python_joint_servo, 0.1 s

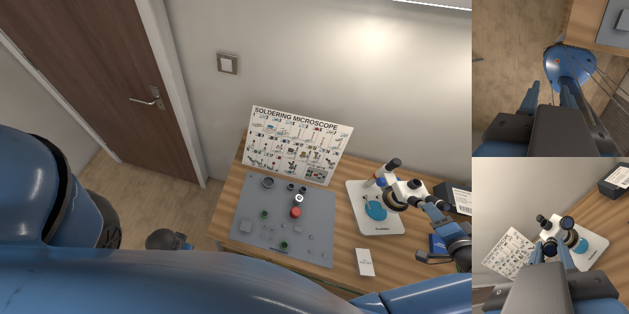R joints 57 -2 116 51 -78 -19, 452 -481 313, 87 5 -49, -24 -83 -51, 29. L joints 9 -52 136 0 -80 -9, 137 223 148, 5 0 -100, 0 -100 0, 42. Torso joints 831. Base. Camera 95 20 941, 49 15 -86, 30 -95 0
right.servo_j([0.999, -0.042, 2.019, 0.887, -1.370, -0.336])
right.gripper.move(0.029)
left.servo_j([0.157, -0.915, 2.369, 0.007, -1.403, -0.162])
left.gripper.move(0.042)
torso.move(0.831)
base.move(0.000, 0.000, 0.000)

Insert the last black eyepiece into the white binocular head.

right.servo_j([0.994, -0.046, 2.015, 0.889, -1.362, -0.351])
right.gripper.move(0.020)
left.servo_j([0.164, -0.915, 2.369, 0.008, -1.403, -0.169])
